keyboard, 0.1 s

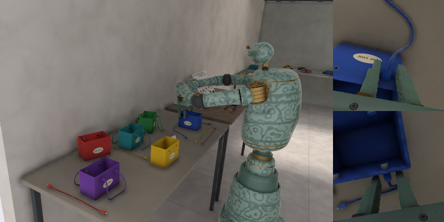R 208 591 1810, -7 99 -14, -88 0 47, 26. L 147 591 1696, 8 99 13, -88 1 48, 26. Base. Camera 688, 2 31 95, 100 -6 0

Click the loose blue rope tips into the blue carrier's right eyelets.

R> r3 L> r4
